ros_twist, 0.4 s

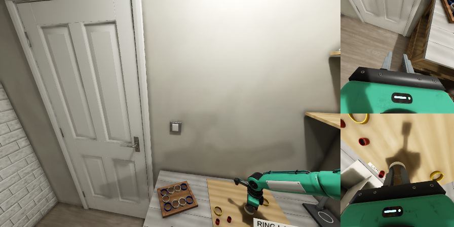R 372 -649 842, -1 0 -100, 54 -84 0, 20. L 434 189 863, 63 -27 -73, -40 -91 -1, 30. Base. Camera 138 -40 1605, 85 -38 -35, -41 -91 0

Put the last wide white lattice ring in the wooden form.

right_twist: {linear: {x: 0.165, y: 0.166, z: -0.001}, angular: {x: 0.00, y: -0.01, z: 0.36}}
right_gripper: {position: 0.025}
left_twist: {linear: {x: -0.001, y: 0.000, z: 0.001}, angular: {x: 0.00, y: 0.00, z: 0.00}}
left_gripper: {position: 0.030}
cmd_vel: {linear: {x: 0.000, y: 0.000}, angular: {z: 0.000}}
